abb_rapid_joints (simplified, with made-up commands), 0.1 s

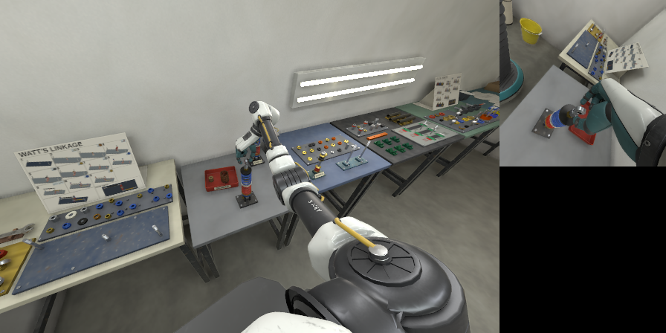R joints 52 25 62 57 -111 -74, 558 -337 305, 0 0 -100, 21 98 0, 17, tips 15 24 124, 15 70 125, 6 43 74, -10 40 66, -21 39 59. Torso joints 437. Base. Head -32 43. Camera 63 -49 806, 62 -39 -68, -53 -85 0
MoveAbsJ [52.4,24.6,62.3,56.5,-111.1,-73.9], v10, fine, tool0;
g_MoveTo 17.0;
Set_thumb [15.2,24.4,124.2];
Set_index [15.1,69.6,125.2];
Set_middle [6.1,43.2,74.1];
Set_ring [-9.7,39.9,65.8];
Set_little [-21.3,38.7,59.2];
Set_torso [437.4];
Set_base [0.0,0.0,0.0];
Set_head [-32.1,42.9];

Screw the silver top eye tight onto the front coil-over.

MoveAbsJ [52.1,24.8,62.8,56.7,-110.6,-72.9], v20, fine, tool0;
g_MoveTo 13.9;
Set_thumb [15.2,28.4,124.2];
Set_index [15.1,65.6,125.2];
Set_middle [5.7,43.8,74.2];
Set_ring [-9.7,40.0,65.1];
Set_little [-21.2,38.6,59.1];
Set_base [0.1,0.0,0.0];
Set_head [-32.0,42.9];
